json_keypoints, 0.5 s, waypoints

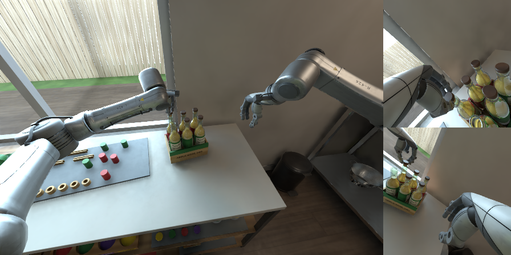R 605 -220 1132, 0 0 -100, 98 18 0, 35, tips 14 25 134, 26 76 136, 7 77 135, -11 44 71. L 749 117 1076, 4 -1 -100, -99 11 -4, 19, tips 16 -33 133, 25 -69 135, 6 -69 135, -11 -47 60. Base. Camera 142 0 1488, 76 1 -65, 1 -100 0
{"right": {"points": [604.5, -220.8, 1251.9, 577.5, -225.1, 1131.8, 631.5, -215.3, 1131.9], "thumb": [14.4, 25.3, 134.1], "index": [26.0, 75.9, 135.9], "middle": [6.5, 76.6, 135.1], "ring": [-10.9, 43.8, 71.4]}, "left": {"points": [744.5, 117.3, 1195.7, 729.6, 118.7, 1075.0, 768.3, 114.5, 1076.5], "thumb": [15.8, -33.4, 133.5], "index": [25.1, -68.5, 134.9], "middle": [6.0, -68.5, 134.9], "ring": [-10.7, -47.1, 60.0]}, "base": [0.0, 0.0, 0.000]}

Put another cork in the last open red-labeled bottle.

{"right": {"points": [604.5, -220.8, 1251.8, 577.5, -225.3, 1131.8, 631.6, -215.5, 1131.8], "thumb": [14.1, 25.4, 134.0], "middle": [6.5, 77.3, 135.1], "ring": [-10.9, 43.7, 71.5]}, "left": {"points": [744.1, 116.8, 1185.7, 727.9, 118.3, 1065.0, 769.1, 113.9, 1066.6], "thumb": [15.7, -31.9, 133.5], "index": [25.3, -69.3, 134.8], "middle": [5.1, -70.1, 134.8], "ring": [-10.7, -46.4, 60.3]}, "base": [0.1, -0.2, 0.000]}
